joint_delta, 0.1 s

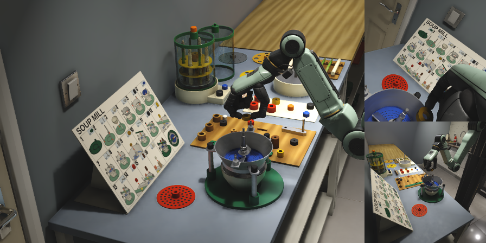R joints -3 16 131 17 -110 -4, 549 106 223, -1 12 -99, 93 35 3, 11, tips 23 34 129, 24 76 131, 8 53 81, -14 50 71. Torso joints 707. Base. Camera -66 1457 1059, 46 -74 -49, -87 -50 -6

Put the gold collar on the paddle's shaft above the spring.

R464491503478516525497t500502499i501496499m500500499r500500501 B500500500
